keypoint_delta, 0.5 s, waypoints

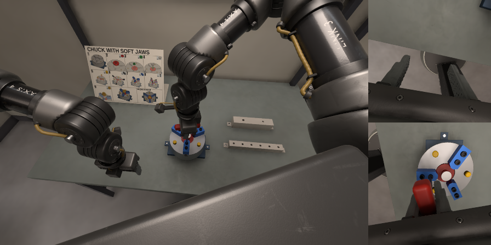R 4 490 288, -4 100 -1, -14 0 99, 17. L -199 537 162, 0 100 0, 100 0 -9, 69. Base. Head -17 56. Camera 1510, 0 83 57, 100 0 0

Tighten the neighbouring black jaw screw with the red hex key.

R503483491510500516496500473 L500500500 B500500500
